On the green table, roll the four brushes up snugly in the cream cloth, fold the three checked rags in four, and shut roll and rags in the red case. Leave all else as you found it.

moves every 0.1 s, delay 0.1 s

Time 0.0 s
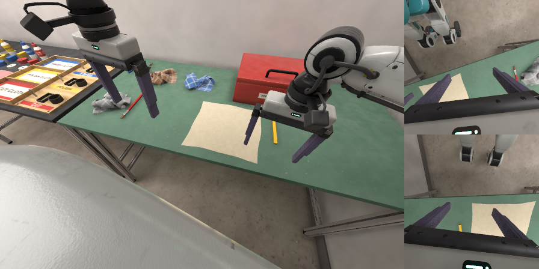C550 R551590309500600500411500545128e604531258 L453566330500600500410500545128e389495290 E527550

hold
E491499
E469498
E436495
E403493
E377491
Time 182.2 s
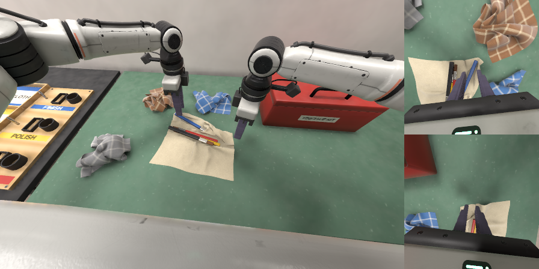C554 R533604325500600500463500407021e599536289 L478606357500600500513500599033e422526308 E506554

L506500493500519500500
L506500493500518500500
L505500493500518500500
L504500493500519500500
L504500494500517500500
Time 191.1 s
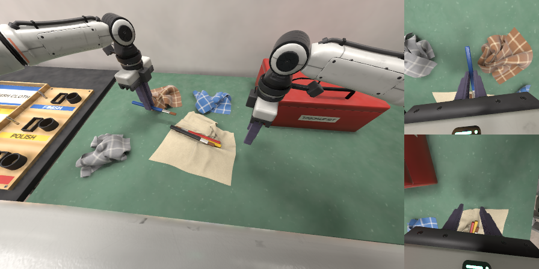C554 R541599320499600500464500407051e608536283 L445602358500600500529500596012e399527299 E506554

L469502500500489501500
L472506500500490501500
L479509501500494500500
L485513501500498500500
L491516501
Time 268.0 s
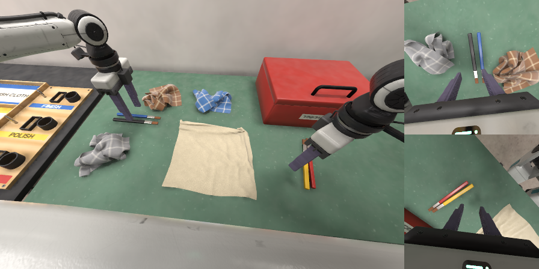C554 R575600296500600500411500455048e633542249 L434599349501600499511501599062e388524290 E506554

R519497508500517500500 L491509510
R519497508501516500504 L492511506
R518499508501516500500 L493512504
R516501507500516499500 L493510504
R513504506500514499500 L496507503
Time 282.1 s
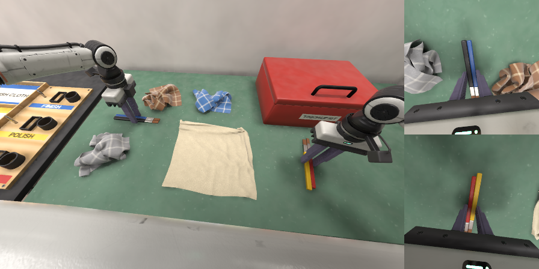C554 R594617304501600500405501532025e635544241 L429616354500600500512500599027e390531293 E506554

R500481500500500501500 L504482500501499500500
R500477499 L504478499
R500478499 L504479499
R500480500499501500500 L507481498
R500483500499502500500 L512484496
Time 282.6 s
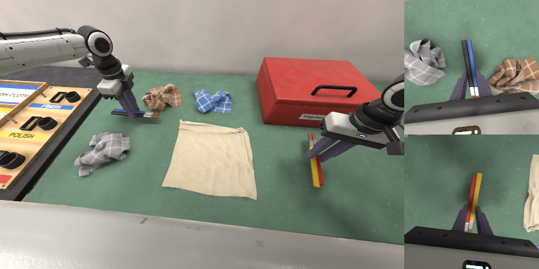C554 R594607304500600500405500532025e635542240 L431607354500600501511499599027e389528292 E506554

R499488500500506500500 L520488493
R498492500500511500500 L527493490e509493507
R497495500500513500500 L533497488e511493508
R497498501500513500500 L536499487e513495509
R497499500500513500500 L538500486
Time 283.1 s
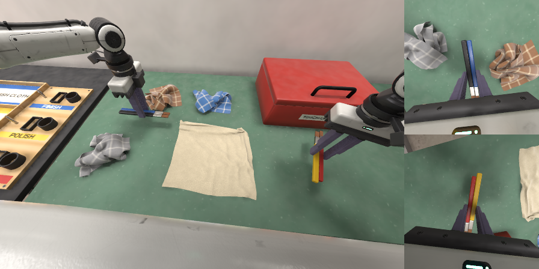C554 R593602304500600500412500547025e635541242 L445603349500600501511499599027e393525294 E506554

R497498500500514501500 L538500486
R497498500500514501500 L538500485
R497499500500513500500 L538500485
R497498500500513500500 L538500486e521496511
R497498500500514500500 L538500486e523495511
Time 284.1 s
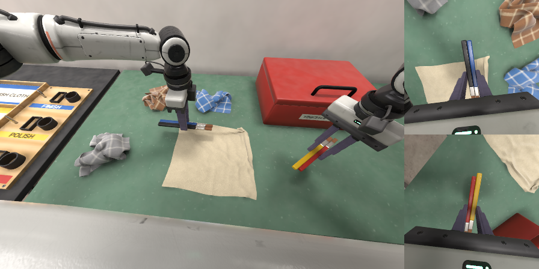C554 R590600304500600500447500585025e634541244 L487602333500600501511499599027e416522306 E506554

R497498500500514500500 L537500486
R497498501500514500500 L534501487500499500500e529498505
R497498501500513500500 L530504489e528500504
R497499500500513500500 L524508492e522504503
R497499500500513501500 L518511495e516507502
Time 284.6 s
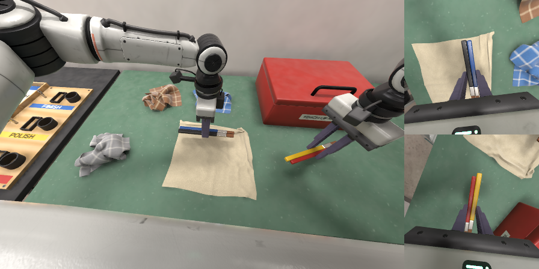C554 R588599304500600500471500596025e634542245 L505604327499600500510500599027e432523310 E506554

R497498500500514501500e500497500 L512513498e510507501
R498498500500514500500 L508514499e507507501
R497498500500513500500 L504513500e505507501
R497498500500513500500 L502513499e503507501
R497498500500513500500 L501511500e500504500
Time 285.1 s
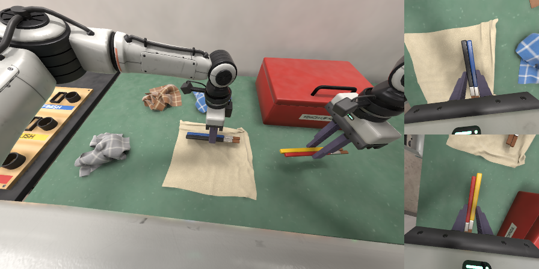C554 R587598304500600500497500600025e634541246 L510611326499600500510500599027e439526311 E506554

R497499500500513500500 L500509500
R498499500500508500500 L500509500
L500508500500500500510
L500505500500500500509
hold
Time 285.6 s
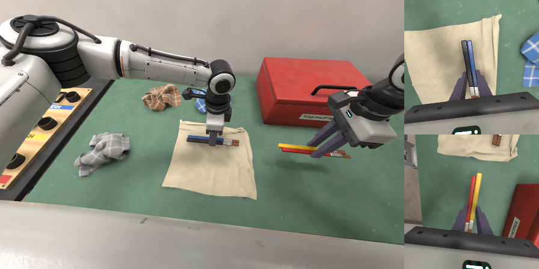C554 R586597304500600500511500599025e633541247 L510616326500600500510500599028e439529311 E506554

L500500500
hold
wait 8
L500492500
L500484500
L500481500500501499500
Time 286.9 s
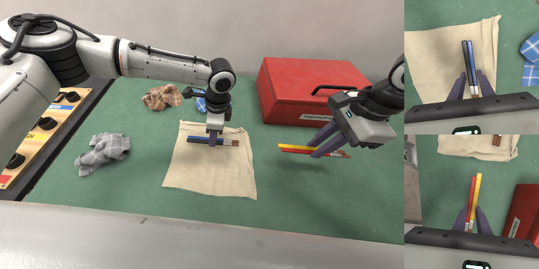C554 R586597304500600500511500599025e633541247 L510613326500600501510500599036e439528311 E506554

L499482500
R496500501 L495483502
R490500503 L491485504
R481500506 L483489509
R473501508 L474492514499500500497e478493497
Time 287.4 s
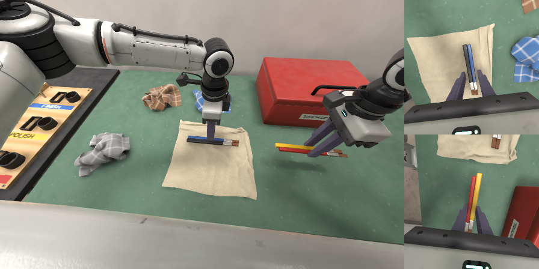C554 R583597305500600500511500599025e633541248 L507604327501600501511499599036e436524310 E506554

R466501511 L468495517499500500497
R462501512 L464497518
R460501512 L462498519
R460501512e477501533 L462497519
R460502512 L463497519
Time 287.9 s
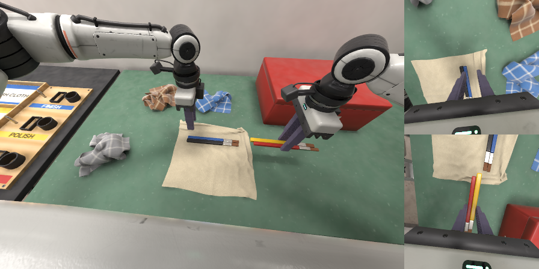C554 R563598311500600500511500599025e624545265 L489602336501600500511500599033e421523308 E506554

R460501512 L462497520
R460501512 L462498520500500500497e479499492
R460501512 L463498519
R460501512 L463497519
R460501512 L465497518
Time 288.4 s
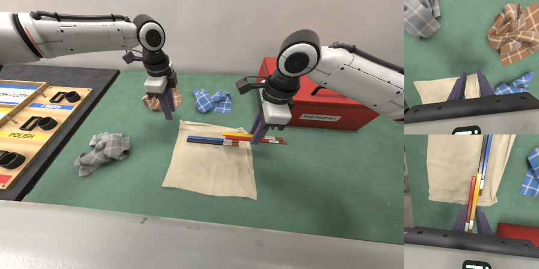C554 R541599317500600500511500599025e608546282 L468600347501600499511500599033e408523303 E506554

R460502512 L478498511
R461502512
R464502511 L500500500
R468503509e472496512
R475506507e479498508
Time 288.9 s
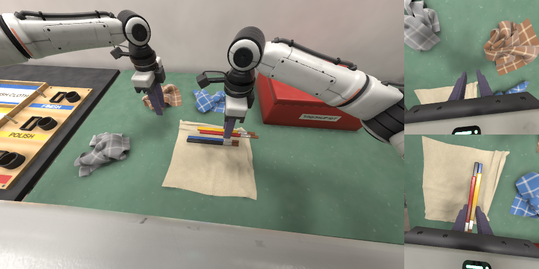C554 R520600324500600500511500599025e589546293 L460600351501600500511500599030e404524301 E506554

R482508505
R488510502
R491510501
R493511501
R495511501
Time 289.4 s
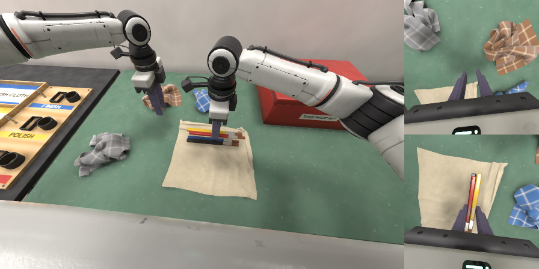C554 R512605325500600500511500599025e580547295 L460600351501600500511500599030e404524301 E506554

R496511500
R498510500
R499509500
R500509500
R500506500
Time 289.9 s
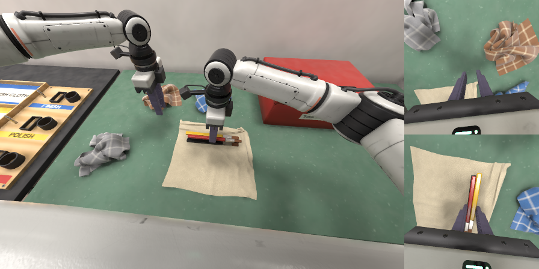C554 R510611326500600500511500599025e579550295 L460600351501600500511500599030e404524301 E506554

hold
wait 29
R500501500
R500503500
R500504500
R500503500
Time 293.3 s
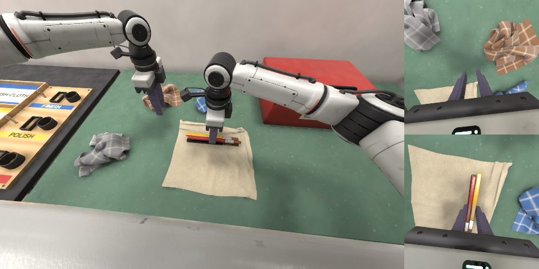C554 R510612326500600500511500599025e579551295 L460600351501600500511500599030e404524301 E506554

R500503500
R500503500500500500510
R500502500
R500501500499500500509
hold
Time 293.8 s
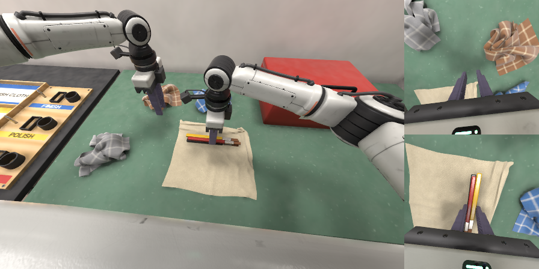C554 R510614326500600500511500599035e579552295 L460600351501600500511500599030e404524301 E506554

hold
hold
hold
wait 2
R500492500
R500483500501500500500
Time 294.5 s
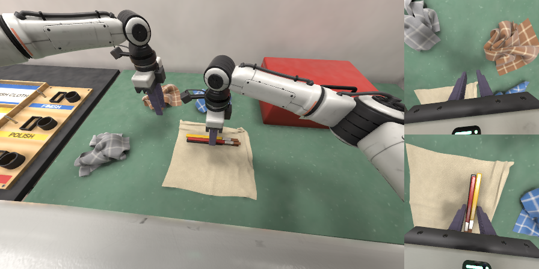C554 R510613326500600499511501599034e579552295 L460600351501600500511500599030e404524301 E506554

R499480500
R500481500
R501483499
R502485500500499500500
R504489500500492500500
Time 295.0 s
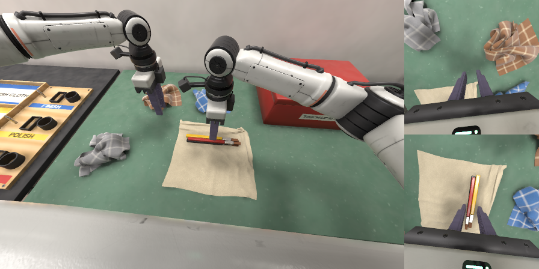C554 R511603325500600501511499599034e579548296 L460600351501600500511500599030e404524301 E506554

R506493500500485500500
R508496500500482500500e507494499
R510497500500481500500e510493498
R510498500500481500500
R509499499500482500500
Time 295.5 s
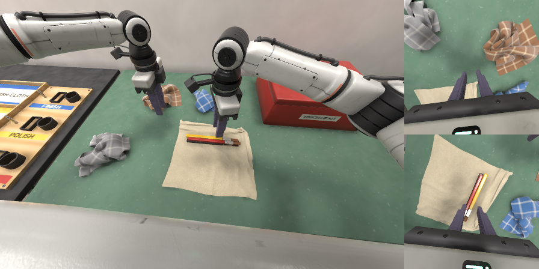C554 R515600326499600501481499598034e582545295 L460600351501600500511500599030e404524301 E506554

R509499500500482500500
R509498500500481500500
R509498500500481499500
R509499500500482499497
R509499500500482500497
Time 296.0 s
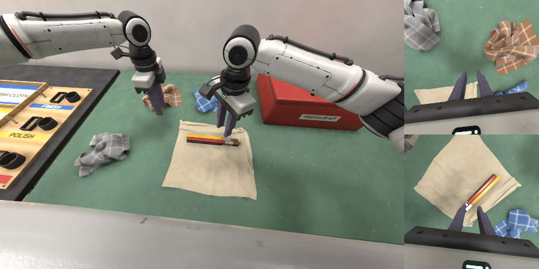C554 R520600325500600501448499585034e587544294 L460600351501600500511500599030e404524301 E506554

R510498500500482500497
R510498499499482500500
R509499499499481500500
R509499500500481500500
R509498500500482500500
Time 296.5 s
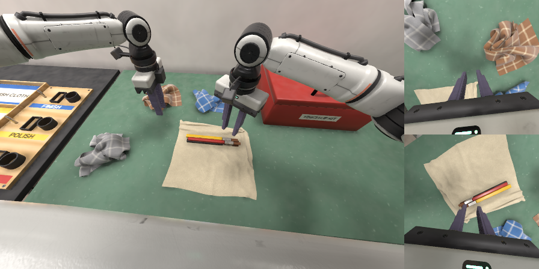C554 R525599325499600500421499562031e591544292 L460600351501600500511500599030e404524301 E506554

R510498500500482500500
R510498500500482499500
R509499500500482499500e507495497
R509499500500481500500
R509499501500481500500
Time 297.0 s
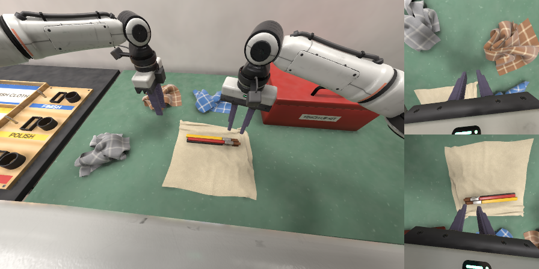C554 R530598325500600500405500531031e595542290 L460600351501600500511500599030e404524301 E506554

R508499501500482500500
R506499503500482500500
R505500505500482500500
R505501507500482500500
R504501507500481500500
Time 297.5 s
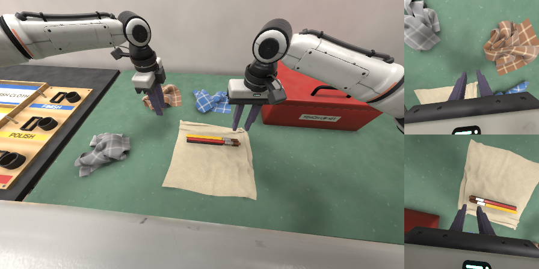C554 R534598327499600500400499496031e598542289 L460600351501600500511500599030e404524301 E506554

R504501507500481500500
R503501507500481500500
R503501508501482499500 L502500501
R504501508501482499500 L504500501
R504501507500482500500 L506501501
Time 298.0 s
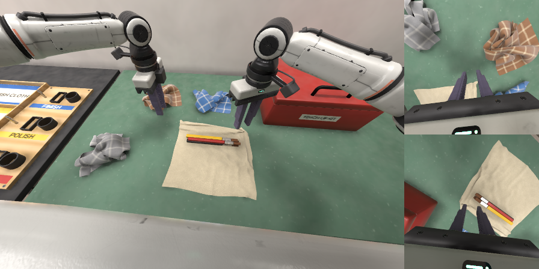C554 R536598331500600500408500461031e597542289 L461600351501600500511500599030e404524301 E506554

R504501507500482500500 L509501501
R503501507500481500500e499497501 L512501502
R504501508500481500500e499496501 L514501502500500501500
R504501508500482500500e499496501 L514501502
R504501507500482500500 L514501502
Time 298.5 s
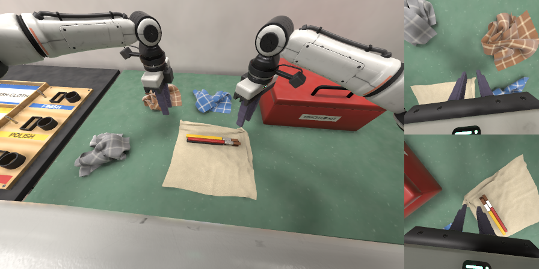C554 R538599335500600499427499431031e597541290 L467601352500600500511500599030e409524304 E506554

R503501507501481500500 L514501502
R504501508501481500500 L514500502
R504501507500482500500 L514500502501500500500
R504501507500482500500 L514501502e513496504
R504501507500481500500 L512502502e511497503
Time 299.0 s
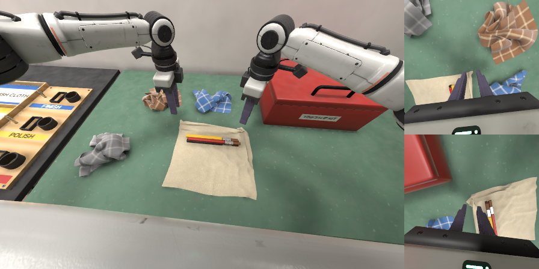C554 R540599339500600499456499410031e596540290 L474601353500600500511500599030e416525306 E506554

R504501508500481500500 L511503501
R503503507500482500500 L507506501
R502506506501483500500 L504508501
R502510503501489500500 L502510500
R501514502 L501511500
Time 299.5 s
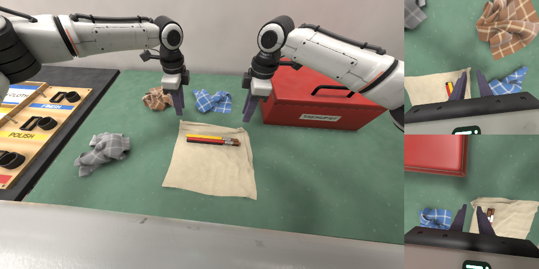C554 R542601343500600499488499401031e595540291 L479604354500600500511500599030e420525308 E506554

R501517501 L500512500
R500517501 L500511500
R500511500 L500506500
R500504500
hold
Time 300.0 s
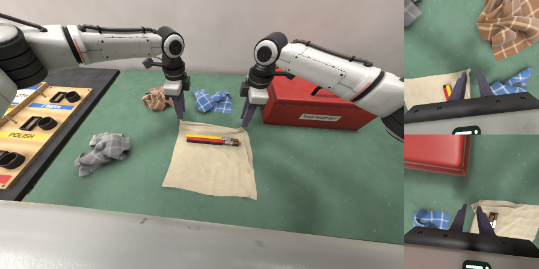C554 R542608343500600499489499401031e595544290 L479608354500600500511500599030e420528308 E506554

hold
R500504500 L500504499
R499507499500500500497 L500508497
R499509499 L499509496
R499509499 L499509497
R499509499 L500509497
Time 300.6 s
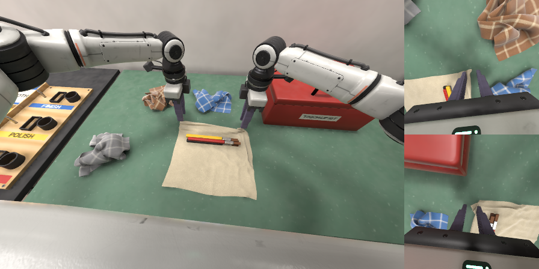C554 R542611343500600500489500401028e595545290 L479611353500600500512500599030e420529308 E506554

R499509499 L500509497500500500497
R499509499 L500508497500500500497
R499509499e500500500 L500508497
R500506499 L500505498500500500497
L499502499500500500497
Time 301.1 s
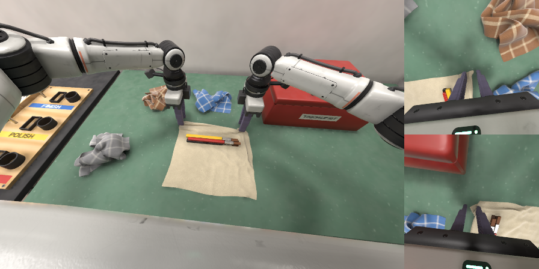C554 R541616342500600499489499401028e595547290 L479616351500600500511500599030e419531308 E506554

hold
L500500500
hold
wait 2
R500501500 L500501500
hold
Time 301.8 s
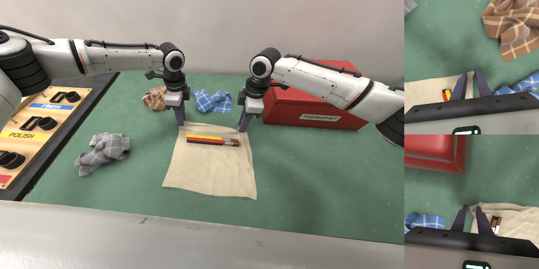C554 R541616342500600500489500401028e595547290 L479616351500600500511500599027e419531308 E506554

R500502500 L500501500
L500501500
L500502500
R500501500500500499495 L500502500500500500497
hold
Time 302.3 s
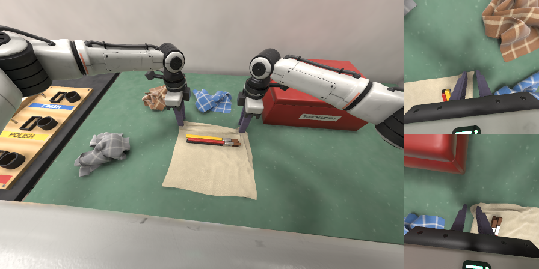C554 R541617342500600500489500401028e595547290 L479617351500600500511500599027e419532308 E506554

hold
R500502500
hold
hold
R500502500500500500496 L500502499500500500496
hold
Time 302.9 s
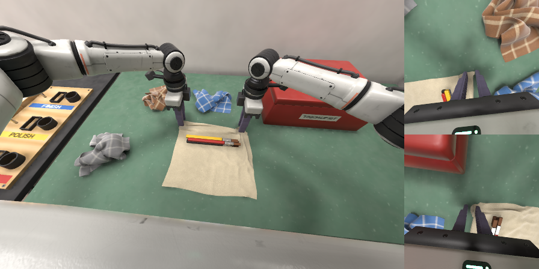C554 R541617342501600500489500401023e595547290 L479617351500600500511500599024e419532308 E506554

R500501500500500500496 L500502499500500500494
hold
R500502500
hold
R500502500500501500495 L500502500500500500497
hold
